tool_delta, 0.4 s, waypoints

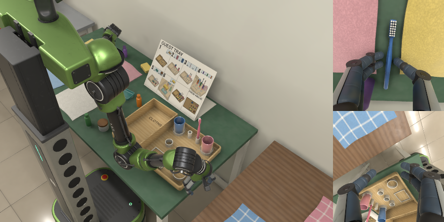R 132 1130 663, 0 100 0, -94 0 -33, 54, tips 0 -36 146, 12 35 146, -12 35 146. L -366 1295 1755, 0 100 0, -67 0 74, 22, tips 0 20 145, 12 -19 147, -12 -19 147. Base. Camera 1312, 0 72 69, 100 0 0

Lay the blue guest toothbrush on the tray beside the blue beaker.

R500500500t500500500i500500500m500500500 L500500499500500500491t500495500i500505500m500505500 B500500500
